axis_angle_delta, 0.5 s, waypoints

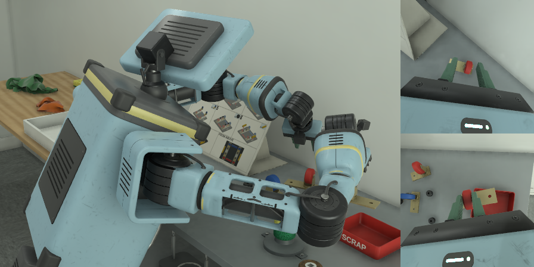R 610 -182 159, 47 30 -83, 55 -84 0, 22. L 637 88 147, 45 43 -78, 69 -73 0, 45. Base. Camera -304 -1337 809, 36 87 -35, 93 -38 0

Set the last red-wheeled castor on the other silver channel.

right position: 0.0 0.0 0.1; rotation: 0.20 0.21 0.96 0.6; gripper: 0.0
left position: 0.7 -1.3 -1.9; rotation: -0.28 -0.03 -0.96 0.8
base: 0.0 0.0 0.0
